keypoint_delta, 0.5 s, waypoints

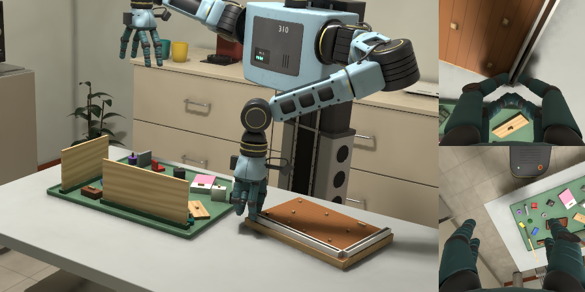R -198 282 1623, 0 100 0, 63 0 -77, 112, tips 19 -66 131, 19 66 131, -19 66 131, -19 -66 131. L 98 543 1224, -1 100 -7, -35 -7 -93, 10, tips 18 15 131, 19 -11 129, -19 -6 128, -19 4 128. Base. Camera 577, 2 31 95, 100 -6 0

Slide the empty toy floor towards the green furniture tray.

R499501500501499501501499501 L494500502500500507493499489t501473485i500533478m500527481r500473481
